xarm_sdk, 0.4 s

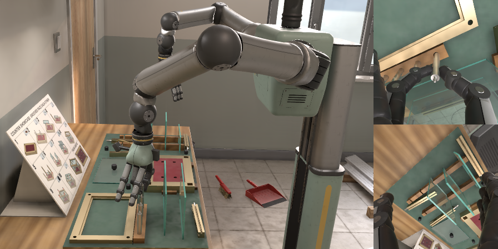R 459 -386 221, 0 0 -100, -82 57 0, 126, tips 0 -75 145, 23 74 147, 0 74 147, -23 74 147. L 522 256 95, 0 0 -100, -50 -87 0, 6, tips 0 13 144, 23 -88 141, 0 -11 146, -23 -88 141. Base. Camera 479 1323 656, -7 -95 -32, -100 6 5
right.set_servo_cartesian([458.8, -386.0, 220.6, -179.8, -0.2, -125.0])
right.set_gripper_position(850)
right.move_thumb(0.0, -75.3, 145.1)
right.move_index(23.0, 73.6, 146.7)
right.move_middle(0.0, 73.6, 146.7)
right.move_ring(-23.0, 73.6, 146.7)
left.set_servo_cartesian([521.6, 255.6, 95.1, 180.0, 0.3, -29.9])
left.set_gripper_position(39)
left.move_thumb(0.0, 12.6, 144.5)
left.move_index(23.0, -87.9, 140.7)
left.move_middle(0.0, -10.9, 146.3)
left.move_ring(-23.0, -87.9, 140.7)
base.move(0.0, 0.0, 0.0)

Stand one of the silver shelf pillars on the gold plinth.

right.set_servo_cartesian([458.1, -385.8, 221.0, -179.8, -0.1, -125.0])
left.set_servo_cartesian([508.3, 211.5, 141.1, 179.7, 3.9, -29.8])
left.set_gripper_position(0)
left.move_thumb(0.0, -3.0, 137.1)
left.move_index(23.0, -87.4, 140.7)
left.move_middle(0.0, 13.8, 133.6)
left.move_ring(-23.0, -87.4, 140.7)
